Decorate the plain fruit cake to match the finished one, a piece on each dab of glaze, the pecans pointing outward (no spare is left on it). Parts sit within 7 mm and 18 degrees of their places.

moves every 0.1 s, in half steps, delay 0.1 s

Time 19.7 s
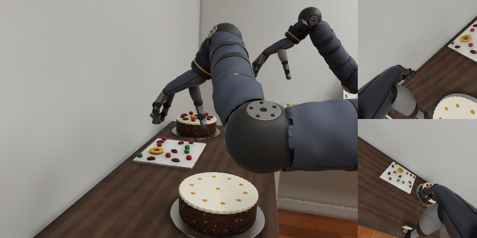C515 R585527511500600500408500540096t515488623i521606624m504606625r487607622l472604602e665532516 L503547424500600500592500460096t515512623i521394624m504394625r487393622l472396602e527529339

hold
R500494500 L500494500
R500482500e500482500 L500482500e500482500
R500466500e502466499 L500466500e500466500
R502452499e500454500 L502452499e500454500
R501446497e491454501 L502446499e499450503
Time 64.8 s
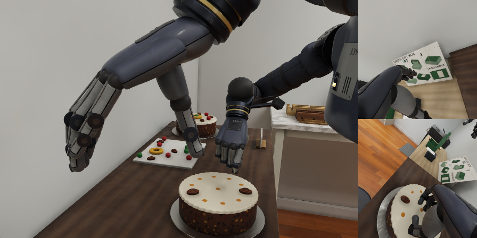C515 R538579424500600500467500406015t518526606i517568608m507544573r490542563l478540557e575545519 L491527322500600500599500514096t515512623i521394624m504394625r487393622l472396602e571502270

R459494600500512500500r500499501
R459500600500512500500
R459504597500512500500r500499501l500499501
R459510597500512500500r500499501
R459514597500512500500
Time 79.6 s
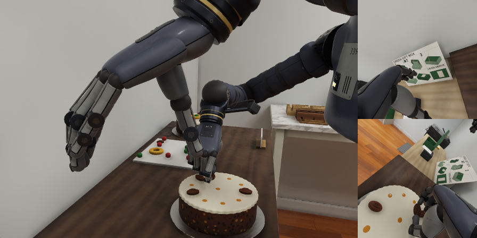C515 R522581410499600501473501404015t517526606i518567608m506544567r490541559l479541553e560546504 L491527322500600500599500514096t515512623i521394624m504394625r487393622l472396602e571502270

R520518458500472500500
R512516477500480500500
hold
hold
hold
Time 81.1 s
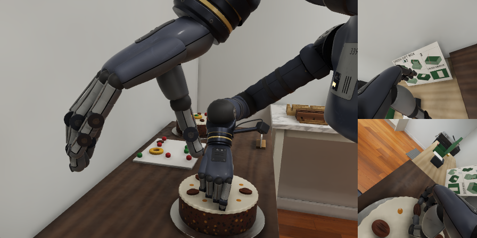C515 R527591400500600500482500402015t517526606i518567608m506544567r490541559l479541553e559552496 L491527322500600500599500514096t515512623i521394624m504394625r487393622l472396602e571502270

hold
Ri500497499
Rt500501499i500499500r500500501
R500502500t500499499i500501500r500499501
R500500500t500498500i500502500
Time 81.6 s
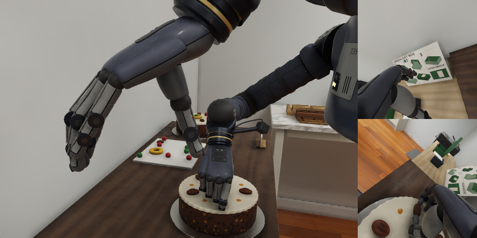C515 R527591400500600500482500402015t517526607i517567608m506544567r490541559l479541553e559552496 L491527322500600500599500514096t515512623i521394624m504394625r487393622l472396602e571502270

R500498500t499496501i500503500
R500492500t499495501i500505500
R498484501500502500500t499497500m500499503r500500502l500499502
R497472506500508500500m500499505l500500503
R496460516500514500500t500500499i499501500m500500506l500500503
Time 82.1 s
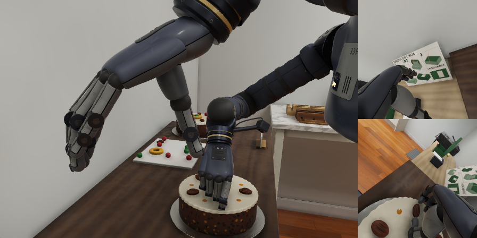C515 R527589400500600500481500402023t516520607i517573608m506544568r490541561l479540554e559551497 L491527322500600500599500514096t515512623i521394624m504394625r487393622l472396602e571502270

R492450537500518500500r500500502l500500503
R485446557500522500500m500500503r500500502
R476454579500524500500r500500502
R472464595500524500500r500500502l500499501
R470476603500524500500r500500502e541466571
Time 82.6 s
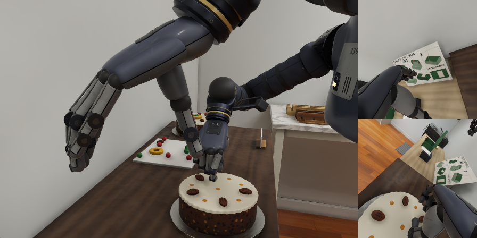C515 R522576414500600500462500407023t516521606i516573608m506543574r490541564l478540558e563544510 L491527322500600500599500514096t515512623i521394624m504394625r487393622l472396602e571502270

R470484603500526500500e546466568
R468492604500526500500r500500501l501500501
R469498606502524499500
R469502606502524499500
R468504604500524500500
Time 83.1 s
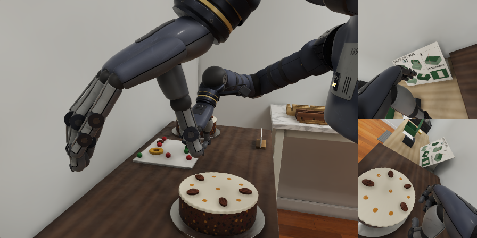C515 R514573442500600500442500419023t516521606i516573608m506543574r490541566l479539559e577536525 L491527322500600500599500514096t515512623i521394624m504394625r487393622l472396602e571502270

R468510604500524500500
R470512603500524500500
R468512604500524500500
R468514604500524500500
R470516603500524500500
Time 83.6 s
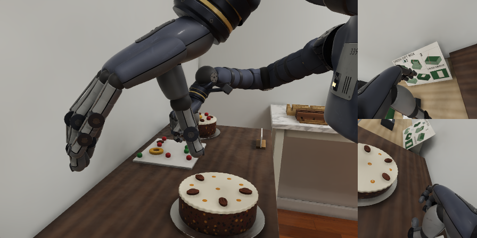C515 R506576471500600500425500434023t516521606i516573608m506543574r490541566l479540559e589531533 L491527322500600500599500514096t515512623i521394624m504394625r487393622l472396602e571502270

R470518603501524502500
R468520604503526501500
R470522603502526499500
R470522603500524500500
R469524601501524502500
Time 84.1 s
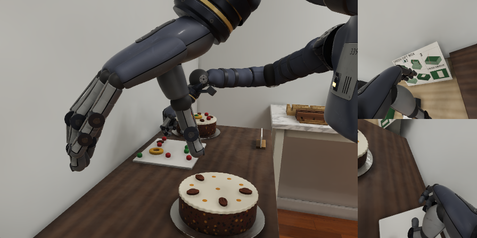C515 R498580496500600500413500451023t516521606i516573608m506543574r490541566l479540559e593530535 L491527322500600500599500514096t515512623i521394624m504394625r487393622l472396602e571502270

R469528601501524502500e496496500
R470528600500524500500
R470528600501526502500
R469532599503526501500
R469536599502524499500
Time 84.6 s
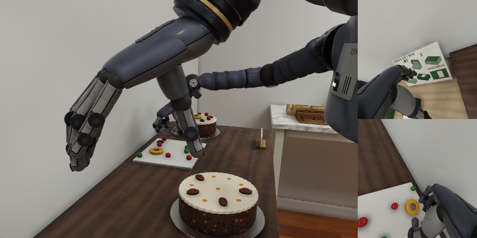C515 R490588523500600500404500472023t516521606i516573608m506543574r490541566l479540559e591530534 L491527322500600500599500514096t515512623i521394624m504394625r487393622l472396602e571502270

R472538595500524500500
R475538584501524502500
R477538569503524501500
R485534546503522501500
R492526526501518502500
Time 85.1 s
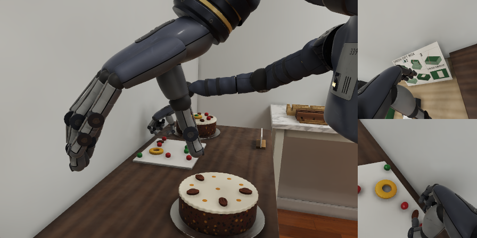C515 R483598547500600500400500494023t516521606i516573608m506543574r490541566l479540559e581534529 L491527322500600500599500514096t515512623i521394624m504394625r487393622l472396602e571502270

R495514512501510502500
hold
hold
hold
R499512498
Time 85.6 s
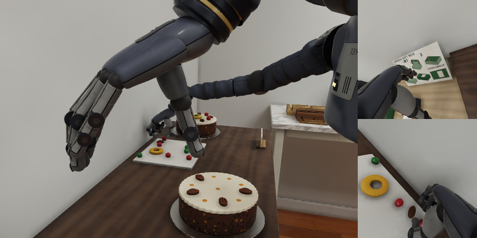C515 R482601551500600500400500503023t516521606i516573608m506543574r490541566l479540559e579536527 L491527322500600500599500514096t515512623i521394624m504394625r487393622l472396602e571502270

R499524498
R500528500
R500524500
R500516500
R500510500
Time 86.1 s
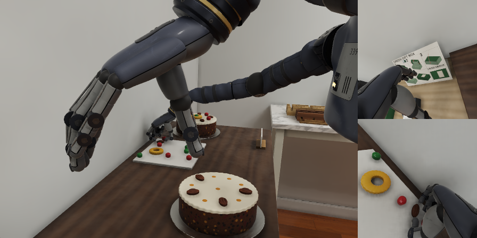C515 R482607551500600500400500503023t516521606i516573608m506543574r490541566l479540559e578538525 L491527322500600500599500514096t515512623i521394624m504394625r487393622l472396602e571502270

hold
hold
hold
Rt501505500i501495500
hold
Ri501495500
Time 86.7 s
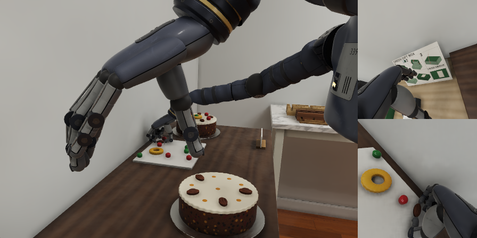C515 R482608551500600500400500502020t517523606i517571608m506543574r490541566l479540559e577538524 L491527322500600500599500514096t515512623i521394624m504394625r487393622l472396602e571502270

Rt500502500i500495500
Rt500498500i500499500
Rt500500499i500498498m500500497r500500498l500500498
R502496499t500501499r500500497
R501486497t500504499i500497499m500500497l500500497
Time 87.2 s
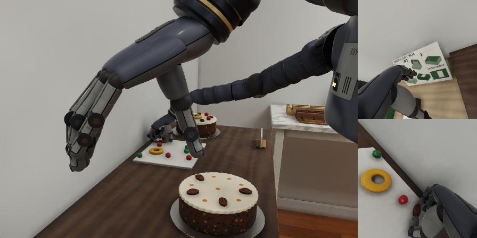C515 R482608551500600500400500503017t517524606i517567607m506543572r490541564l479540558e577538525 L491527322500600500599500514096t515512623i521394624m504394625r487393622l472396602e571502270

R503472494500496500500m500500497r500500497
R505460485500490500500m500500497r500500497l500500498
R515450470500486500500i500497500m500500497l500500498
R522444450500482500500m500500497r499501498l500501498e547472533
R533446433500480500500m500501498
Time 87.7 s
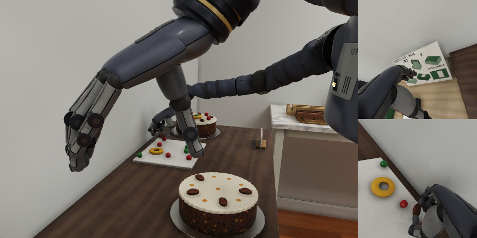C515 R485597544500600501400500493015t517525606i517567608m506543567r490541560l479540555e585534530 L491527322500600500599500514096t515512623i521394624m504394625r487393622l472396602e571502270

R540448417499478498500
R544456405499478498500
R544464401499478498500
R546470400497478499500
R548476399497478499500
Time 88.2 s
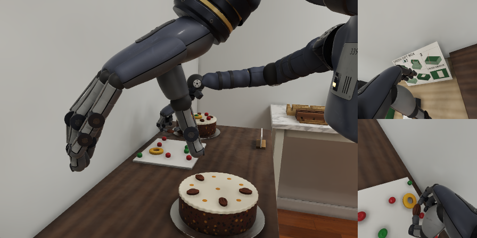C515 R496586520500600501404500473015t517526606i517567608m506544566r490541560l478541554e597528537 L491527322500600500599500514096t515512623i521394624m504394625r487393622l472396602e571502270

R547480397499478498500
R548484396499478498500
R547484397497480499500
R547488397497480499500
R548490396500478500500e497500499
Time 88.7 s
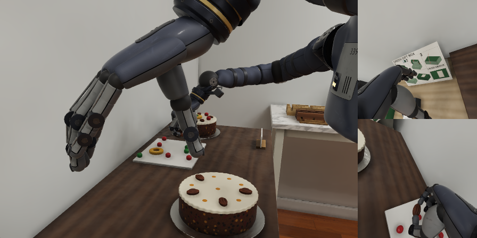C515 R509581492500600501411500455015t517526606i517567608m506544566r490541560l478541554e601527538 L491527322500600500599500514096t515512623i521394624m504394625r487393622l472396602e571502270

R548492396500478500500
R547494397499478498500
R548498396499478498500
R547498397499478498500
R547500397499478498500
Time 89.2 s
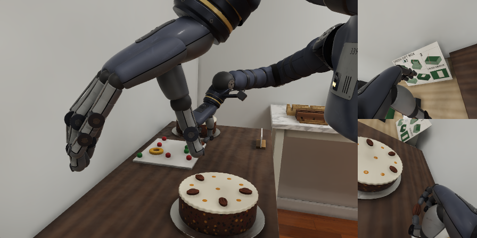C515 R520580467500600501420500439015t517526606i517567608m506544566r490541560l478541554e598530536 L491527322500600500599500514096t515512623i521394624m504394625r487393622l472396602e571502270

R547504397500478500500
R548508396500480500500
R545508402498480501500
R539512415497478499500
R530516436499480498500
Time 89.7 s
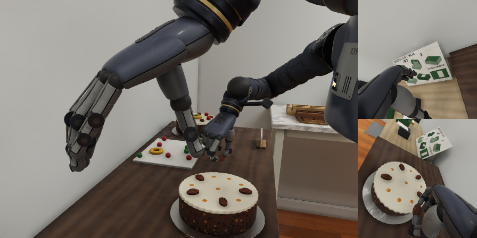C515 R532581440500600500434500425015t517526606i517567608m506544566r490541560l478541554e589541528 L491527322500600500599500514096t515512623i521394624m504394625r487393622l472396602e571502270

R521518456500482500500
R511516475500488500500
hold
R502502499
hold
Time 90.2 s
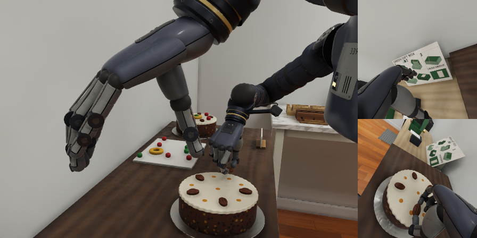C515 R536585431500600500442500418015t517526606i517567608m506544566r490541560l478541554e584547522 L491527322500600500599500514096t515512623i521394624m504394625r487393622l472396602e571502270

hold
R498510501500496500500
R498522501500492500500
R501526502
R501522502500498500500
R500516500
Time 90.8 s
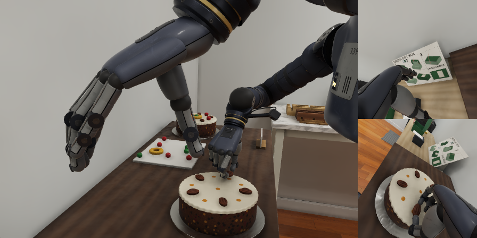C515 R536588431500600500445500416015t517526606i517567608m506544566r490541560l478541554e585547523 L491527322500600500599500514096t515512623i521394624m504394625r487393622l472396602e571502270

R500510500
hold
hold
hold
R500504500t500501500i500498500
